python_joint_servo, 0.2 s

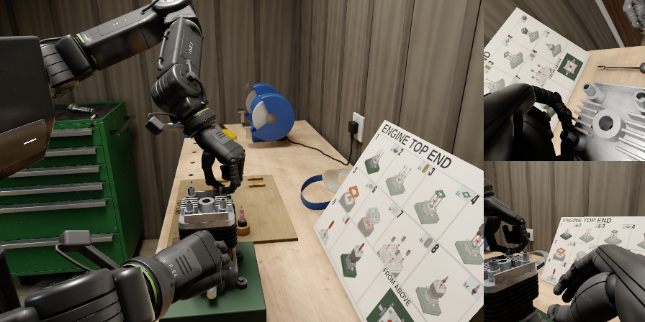R joints 36 55 -47 106 119 -35 -15, 482 -97 175, -18 76 -63, 79 49 36, 11, tips 13 27 105, 18 51 105, 3 51 105, -10 52 102, -23 53 92. L joints 118 35 -126 123 58 -52 86, 482 81 188, -2 1 -100, -96 28 2, 0, tips 14 -28 90, 21 -45 92, 5 -36 58, -9 -33 52, -17 -33 47. Torso joints 811. Base. Camera 625 -479 462, -18 92 -35, 98 18 -4
right.servo_j([0.624, 0.961, -0.828, 1.855, 2.074, -0.612, -0.264])
right.gripper.move(0.011)
right.move_thumb(0.013, 0.027, 0.105)
right.move_index(0.018, 0.051, 0.105)
right.move_middle(0.003, 0.051, 0.105)
right.move_ring(-0.010, 0.052, 0.102)
right.move_little(-0.023, 0.053, 0.092)
left.servo_j([2.060, 0.605, -2.207, 2.154, 1.015, -0.909, 1.497])
left.gripper.move(0.000)
left.move_thumb(0.014, -0.028, 0.090)
left.move_index(0.021, -0.045, 0.092)
left.move_middle(0.005, -0.036, 0.058)
left.move_ring(-0.009, -0.033, 0.052)
left.move_little(-0.017, -0.033, 0.047)
torso.move(0.811)
base.move(0.000, 0.000, 0.000)

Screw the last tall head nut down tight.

right.servo_j([0.624, 0.963, -0.829, 1.858, 2.073, -0.611, -0.261])
right.move_index(0.018, 0.051, 0.106)
right.move_ring(-0.010, 0.051, 0.102)
right.move_little(-0.023, 0.054, 0.092)
left.servo_j([2.052, 0.711, -2.231, 2.068, 1.325, -0.563, 0.673])
left.move_thumb(0.015, -0.034, 0.087)
left.move_index(0.018, -0.037, 0.088)
left.move_middle(0.006, -0.036, 0.055)
left.move_ring(-0.009, -0.033, 0.051)
left.move_little(-0.017, -0.033, 0.045)
